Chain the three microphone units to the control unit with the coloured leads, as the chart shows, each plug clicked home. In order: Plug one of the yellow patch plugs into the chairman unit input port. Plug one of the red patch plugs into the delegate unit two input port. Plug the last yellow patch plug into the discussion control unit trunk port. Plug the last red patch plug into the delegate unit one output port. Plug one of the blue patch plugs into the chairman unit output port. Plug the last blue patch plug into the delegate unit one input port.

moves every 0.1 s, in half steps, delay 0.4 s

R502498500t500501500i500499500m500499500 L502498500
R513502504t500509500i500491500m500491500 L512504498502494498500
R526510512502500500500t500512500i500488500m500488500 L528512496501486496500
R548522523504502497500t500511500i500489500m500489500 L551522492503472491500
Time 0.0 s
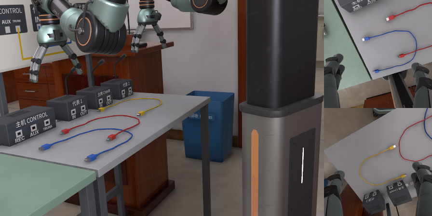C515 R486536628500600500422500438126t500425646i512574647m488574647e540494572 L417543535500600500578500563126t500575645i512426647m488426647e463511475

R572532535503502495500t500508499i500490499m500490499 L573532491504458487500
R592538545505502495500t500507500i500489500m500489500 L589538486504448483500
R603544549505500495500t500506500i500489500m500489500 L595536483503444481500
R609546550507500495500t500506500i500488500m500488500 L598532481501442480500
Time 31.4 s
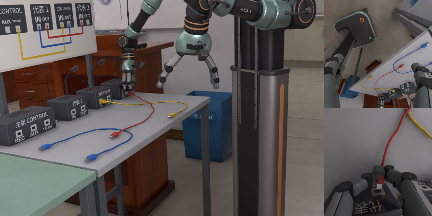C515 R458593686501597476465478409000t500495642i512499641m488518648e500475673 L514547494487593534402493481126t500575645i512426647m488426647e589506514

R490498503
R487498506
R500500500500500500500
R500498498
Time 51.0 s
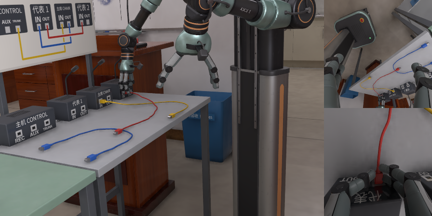C515 R454592688493599486459485410007t500487643i512510646m488514646e503471676 L514547494487593534402493481126t500575645i512426647m488426647e589506514

R505484495500498500500t500497501i500503501m500503501
R515470490502496500500
R534460469502486500500t500501500i500499500m500499500
R550460444502474500500
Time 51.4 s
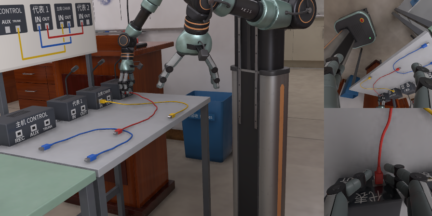C515 R454592687493599486459484410028t500477645i512522646m488522646e502471676 L514547494487593534402493481126t500575645i512426647m488426647e589506514

R561468422504462499500
R565476407504456499500
R564484401504454499500
R562490402504452501500
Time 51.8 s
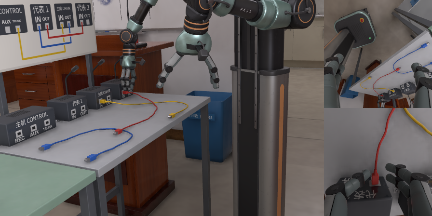C515 R460585682495599487468486406028t500477646i512522647m488522647e503459683 L514547494487593534402493481126t500575645i512426647m488426647e589506514

R560494400504448501500
R559494398504448501500
R559496396505448503500
R559498394505446503500
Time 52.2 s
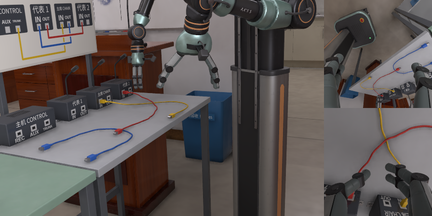C515 R472582665499599489496489401028t500477646i512522647m488522646e504453685 L514548494487593534402493481126t500575645i512426647m488426647e589506514

R556500392505446503500
R558504392505446503500
R558508392505446505500
R558510392503448506500
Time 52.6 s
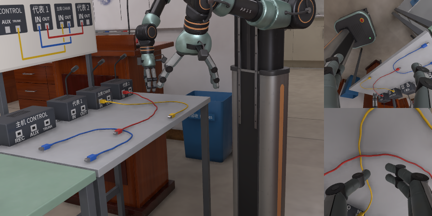C515 R486582641500600493538493408028t500477646i512522647m488522646e522463681 L514547494487593534402493481126t500575645i512426647m488426647e589506514

R553512399503452504500
R546516414503458504500
R534518434500468502500
R523516454500478502500
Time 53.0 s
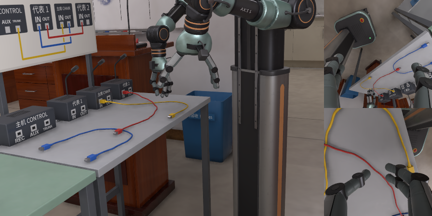C515 R496583621499600496567497426028t500477646i512522647m488522646e542475668 L514547494487593534402493481126t500575645i512426647m488426647e589506514

R513510478500488500500
R505504493
hold
hold
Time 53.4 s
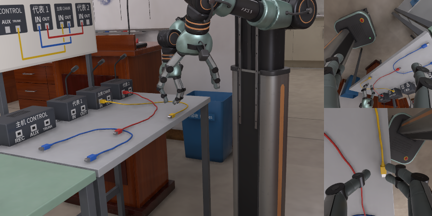C515 R505587603498600497585500448028t500477646i512522647m488522646e562484640 L515548493487593534402493481126t500575645i512426647m488426647e589506514

hold
hold
hold
R500500502
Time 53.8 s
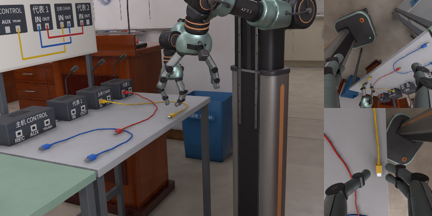C515 R506587602498600496586500450028t500477646i512522647m488522646e562484639 L514547494487593534402493481126t500575645i512426647m488426647e589506514

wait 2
R499514496
R501530494500502500500
R501542492
R499542494
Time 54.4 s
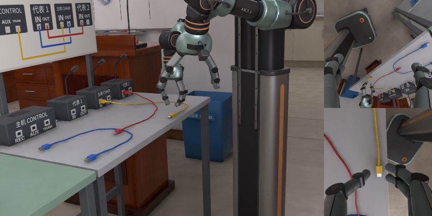C515 R506587602498600496586500450028t500477646i512522647m488522646e562484639 L514547494487593534402493481126t500575645i512426647m488426647e589506514

R500532498
R500522500
hold
R500502500
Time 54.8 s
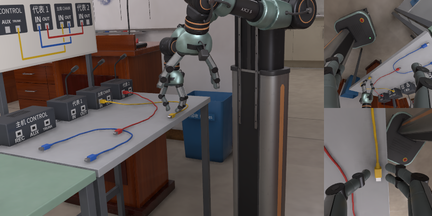C515 R506595601498600497586500449028t500477646i512522647m488522646e560488636 L515547493487593534402493481126t500575645i512426647m488426647e589506514

hold
hold
R500502500t500505500i500496500m500495500
R500504500
Rt500505500
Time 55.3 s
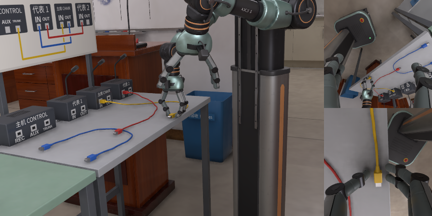C515 R506598601498600496586500449028t500477645i512521646m488522646e558489635 L515547494487593534402493481126t500575645i512426647m488426647e589506514

Rt500505500i500496500m500495500
Rt500505500i500496501m500495500
Rt500505500
Rt500505500i500496501m500495500
Rt500501500i500495500m500499500
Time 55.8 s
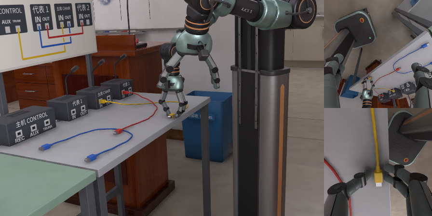C515 R505598601498600497586500449021t500480645i512519646m488518646e558489635 L515547493487593534402493481126t500575645i512426647m488426647e589506514

Ri500495500
Rt500499500i500495500
Ri500495500m500500499
Rt500506498i500497499m500495498
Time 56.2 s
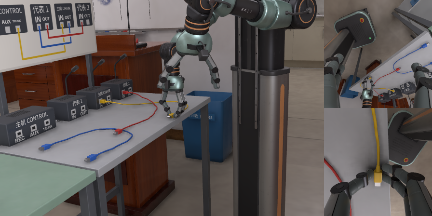C515 R506598601498600497586500449013t500484646i512515647m488514647e558489635 L515548493487593534402493481126t500575645i512426647m488426647e589506514

Rt500518492i500489495m500485494
R500502502t500529484i500481490m500477490
R498490502500502500500t500531482i500478488m500475488
R494474501500508500500
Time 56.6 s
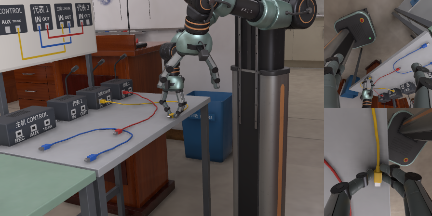C515 R506598601498600497586500449012t500484646i512511647m488514647e558489635 L515548493487593534402493481126t500575645i512426647m488426647e589506514

R473454496498524498500t500528483
R446446492497542496500t500528483
R414450491497560494500
R391462488497572494500
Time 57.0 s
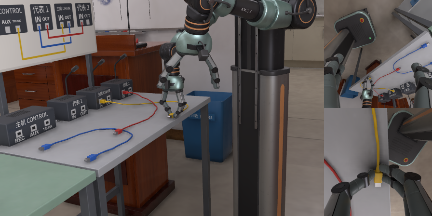C515 R505598601498600497586500448007t500487644i512510646m488513646e559489635 L514548494487593534402493481126t500575645i512426647m488426647e589506514

R379474488497574494500
R375480489495572495500
R377484490495570495500
R381488492493566497500
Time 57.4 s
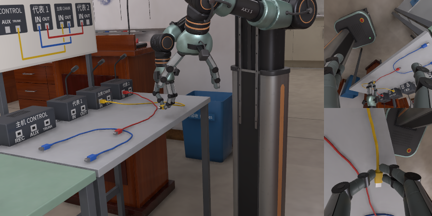C515 R495588600499600496568497427007t500488644i512510646m488513646e553490640 L515547493487593534402493481126t500575645i512426647m488426647e589506514

R381490492494564499500
R381492492494564499500
R387492491494560499500
R404494492494552499500
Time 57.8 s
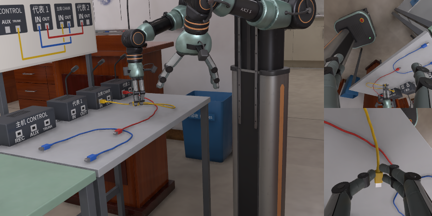C515 R466583597500600492516492402007t500488644i512510646m488513647e525499644 L514547494487593534402493481126t500575645i512426647m488426647e589506514

R428496495496540501500
R455498497498526502500
R482498499500512502500
hold
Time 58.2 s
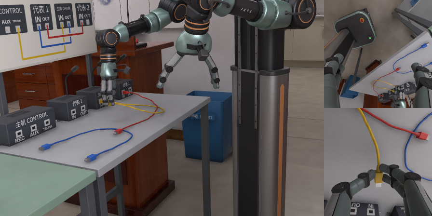C515 R442582595497599488472488405007t500488644i512510646m488513647e507501641 L514548494487593534402493481126t500575645i512426647m488426647e589506514

hold
R502498500
hold
B502501500
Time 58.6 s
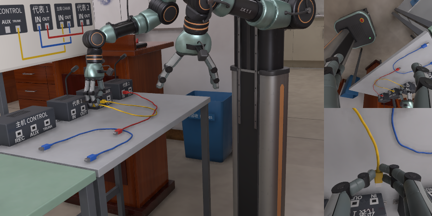C515 R433582594495599488457487411007t500488644i512510646m488513647e502501639 L514548494487593534402493481126t500575645i512426647m488426647e589506514

B511506500
B525514500
B538521499
B546526499
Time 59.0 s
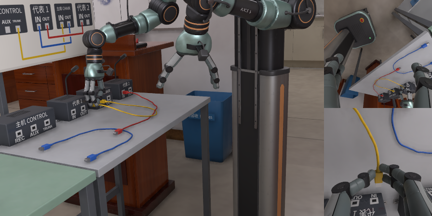C515 R433582594495599488457487411007t500488644i512510646m488513647e502501639 L514547493487593534402493481126t500575645i512426647m488426647e589506514

B550528499
B546526500
B538521500
R505496509498502500500 B524513500
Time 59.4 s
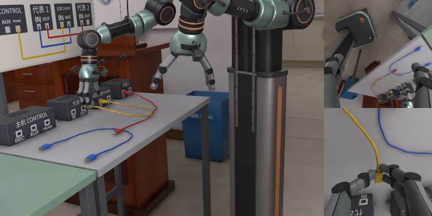C515 R427581584494599488457486411007t500488644i512510646m488514647e498501630 L509547484487593534402493481126t500575645i512426647m488426647e584506505

hold
hold
hold
hold
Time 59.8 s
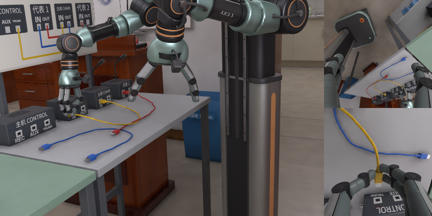C515 R416582563495599489456488411007t500488644i512510646m488514647e486501609 L497548462487593535402494481126t500575645i512426647m488426647e572506484

hold
hold
hold
hold
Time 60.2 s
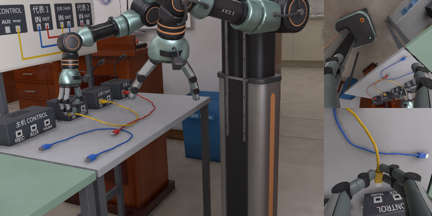C515 R417581565494599487456486411007t500488644i512510646m488514647e486501609 L498547465487593534402493481126t500575645i512426647m488426647e572506484

hold
R505498503
hold
hold
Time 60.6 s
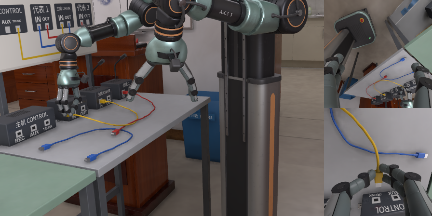C515 R416582564495599488456487411007t500488644i512510646m488514647e486501609 L497548463487593535402494481126t500575645i512426647m488426647e572506484

R490502503
R479510511
R467520521
R458530529
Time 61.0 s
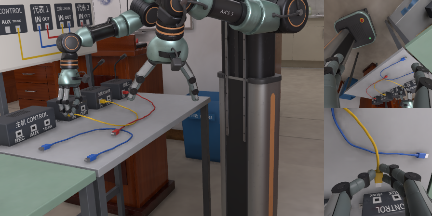C515 R416582564495599488456487411007t500488644i512510646m488514647e486501609 L497547463487593534402493481126t500575645i512426647m488426647e572506484

R454534529
R456532527
R467522519
R478514514
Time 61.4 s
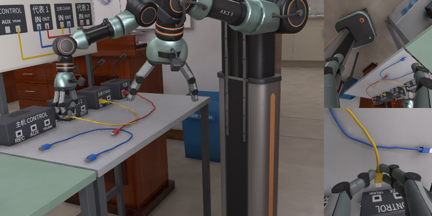C515 R411585567495599488456487411007t500488644i512510646m488514647e482501608 L497548463487593534402493481126t500575645i512426647m488426647e572506484

R491504507
R498500502
hold
hold
